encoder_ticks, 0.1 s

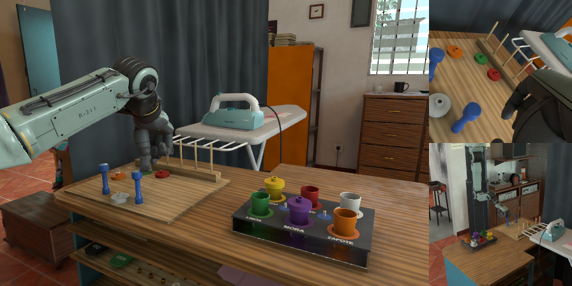R joints -21 -8 119 23 -80 -36, 420 231 113, 1 1 -100, 52 86 2, 19, tips 22 30 129, 23 83 131, 8 53 89, -14 48 80. Torso joints 710. Base. Camera 251 -484 349, 42 87 -23, 90 -44 -1
1809,1955,3399,2305,1141,1641,19,22,30,129,23,83,131,8,53,89,-14,48,80,710,0,0,2048

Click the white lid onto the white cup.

1716,1947,3387,2309,1165,1637,20,22,29,129,23,83,131,8,53,89,-14,48,80,710,0,0,2048
